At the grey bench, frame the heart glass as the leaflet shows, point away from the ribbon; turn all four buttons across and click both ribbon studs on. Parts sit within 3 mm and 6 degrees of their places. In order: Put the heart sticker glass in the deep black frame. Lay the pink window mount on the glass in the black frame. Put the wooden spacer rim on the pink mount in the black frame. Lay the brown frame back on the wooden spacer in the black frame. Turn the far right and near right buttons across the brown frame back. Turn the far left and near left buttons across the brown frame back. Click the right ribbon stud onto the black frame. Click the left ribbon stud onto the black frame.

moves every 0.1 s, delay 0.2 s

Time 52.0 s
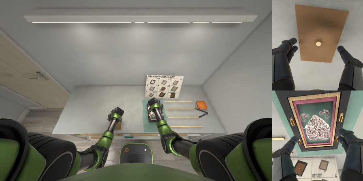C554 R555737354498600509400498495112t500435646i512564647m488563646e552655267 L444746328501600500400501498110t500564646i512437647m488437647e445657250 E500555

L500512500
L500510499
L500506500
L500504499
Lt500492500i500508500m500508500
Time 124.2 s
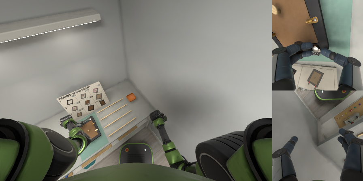C554 R554726320498600509400498494112t500435646i512564647m488563646e559655231 L351749315523597513406525478022t500518626i512478631m488478631e417651267 E500555

L501497498t500512505
L501490498t500512506
L503482496
L507472494t500512503i500494500m500494500
L516462488t500511504i500486506m500486506
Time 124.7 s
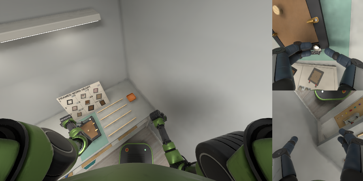C554 R554726320498600509400498494112t500435646i512564647m488563646e559655231 L352747314523597513406525478034t500529631i512478630m488478631e420652265 E500555

L525456482t500514513i500482515m500482515
L532453478t500517512i500478514m500478514
L533455477t500518508i500472509m500472509
L527464481t500523503i500475504m500475504
L519475487t500521501i500476501m500476501
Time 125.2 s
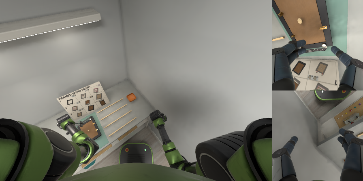C554 R555726319498600509400498494112t500435646i512564647m488563646e559655231 L360730309522597513406525477078t500550644i512455645m488455645e435656255 E500555

L510486493m500485500
Lt500507500i500492500
L501498498i500497500m500497500
Lt500501500m500499500
hold
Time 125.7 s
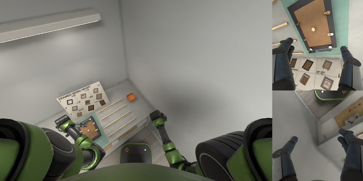C554 R554726320498600509400498494112t500435646i512564647m488563646e559655231 L366722304523597513406525478126t500575646i512426647m488427647e440656251 E500555

hold
hold
hold
hold
hold
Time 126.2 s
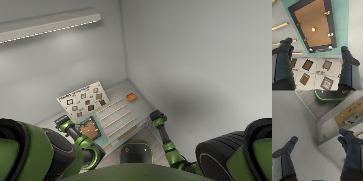C554 R554726320498600509400498494112t500435646i512564647m488563646e559655231 L366722304523596513406525478126t500575646i512426647m488426647e440656251 E500555

hold
hold
hold
hold
hold
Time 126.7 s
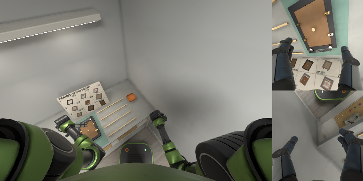C554 R554726320498600509400498494112t500435646i512564647m488563646e559655231 L366722304523596513406525478126t500575646i512426647m488426647e440656251 E500555

done
